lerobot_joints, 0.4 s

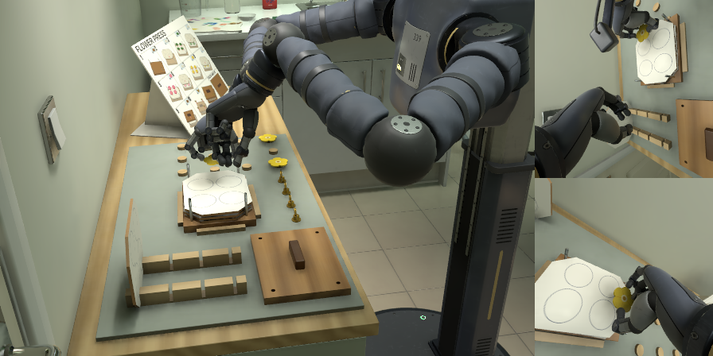R joints 76 27 -88 108 40 -92 93, 537 -61 93, 0 0 -100, 98 -22 0, 27, tips 16 18 107, 16 76 108, 6 44 68, -10 41 61, -22 40 55. L joints 77 44 -69 120 55 -91 10, 518 168 203, 22 48 -85, -67 71 22, 14, tips 15 -33 124, 24 -62 125, 6 -61 125, -10 -40 66, -21 -39 60. Torso joints 707. Base. Camera 593 1087 635, -13 -88 -46, -99 17 -3
{"right_j1.pos": 75.8, "right_j2.pos": 27.0, "right_j3.pos": -87.8, "right_j4.pos": 108.1, "right_j5.pos": 40.0, "right_j6.pos": -91.9, "right_j7.pos": 92.8, "right_grip.pos": 28, "right_thumb_x.pos": 16.2, "right_thumb_y.pos": 18.2, "right_thumb_z.pos": 106.6, "right_index_x.pos": 16.1, "right_index_y.pos": 75.9, "right_index_z.pos": 107.6, "right_middle_x.pos": 6.2, "right_middle_y.pos": 43.5, "right_middle_z.pos": 68.4, "right_ring_x.pos": -9.9, "right_ring_y.pos": 41.2, "right_ring_z.pos": 60.8, "right_little_x.pos": -21.8, "right_little_y.pos": 40.4, "right_little_z.pos": 54.9, "left_j1.pos": 77.4, "left_j2.pos": 43.8, "left_j3.pos": -68.9, "left_j4.pos": 120.2, "left_j5.pos": 55.3, "left_j6.pos": -91.2, "left_j7.pos": 10.3, "left_grip.pos": 14, "left_thumb_x.pos": 14.8, "left_thumb_y.pos": -32.6, "left_thumb_z.pos": 124.3, "left_index_x.pos": 23.8, "left_index_y.pos": -61.8, "left_index_z.pos": 125.0, "left_middle_x.pos": 6.3, "left_middle_y.pos": -61.2, "left_middle_z.pos": 125.1, "left_ring_x.pos": -10.1, "left_ring_y.pos": -40.3, "left_ring_z.pos": 66.0, "left_little_x.pos": -21.5, "left_little_y.pos": -39.3, "left_little_z.pos": 59.8, "t1.pos": 707.5, "forward.pos": 0.0, "left.pos": 0.0, "turn_left.pos": 0.0}

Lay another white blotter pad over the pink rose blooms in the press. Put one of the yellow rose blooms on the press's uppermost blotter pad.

{"right_j1.pos": 74.3, "right_j2.pos": 9.9, "right_j3.pos": -89.2, "right_j4.pos": 88.3, "right_j5.pos": 37.7, "right_j6.pos": -92.2, "right_j7.pos": 97.1, "right_grip.pos": 25, "right_thumb_x.pos": 16.1, "right_thumb_y.pos": 19.5, "right_thumb_z.pos": 106.7, "right_index_x.pos": 16.1, "right_index_y.pos": 73.6, "right_index_z.pos": 106.9, "right_middle_x.pos": 6.2, "right_middle_y.pos": 43.6, "right_middle_z.pos": 68.8, "right_ring_x.pos": -10.0, "right_ring_y.pos": 41.3, "right_ring_z.pos": 60.9, "right_little_x.pos": -21.5, "right_little_y.pos": 40.4, "right_little_z.pos": 54.9, "left_j1.pos": 73.6, "left_j2.pos": 41.9, "left_j3.pos": -60.4, "left_j4.pos": 96.7, "left_j5.pos": 53.3, "left_j6.pos": -83.3, "left_j7.pos": 21.4, "left_grip.pos": 15, "left_thumb_x.pos": 14.9, "left_thumb_y.pos": -32.7, "left_thumb_z.pos": 124.3, "left_index_x.pos": 23.8, "left_index_y.pos": -62.2, "left_index_z.pos": 125.5, "left_middle_x.pos": 6.3, "left_middle_y.pos": -61.1, "left_middle_z.pos": 125.0, "left_ring_x.pos": -10.2, "left_ring_y.pos": -40.4, "left_ring_z.pos": 65.7, "left_little_x.pos": -21.0, "left_little_y.pos": -39.4, "left_little_z.pos": 59.2, "t1.pos": 706.4, "forward.pos": 0.0, "left.pos": 0.0, "turn_left.pos": 0.0}
